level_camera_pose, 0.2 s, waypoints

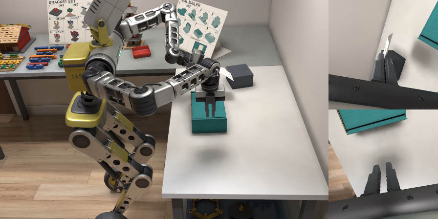R 115 856 1167, 0 100 0, 100 0 -5, 12. L 168 840 1509, 91 40 5, -40 91 -2, 0. Base. Camera 1017, -5 58 82, 100 8 0
R529714542500600500600500495012 L542710627591540505460591498000 B500500500

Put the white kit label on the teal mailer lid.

L535708613591541501459591500000
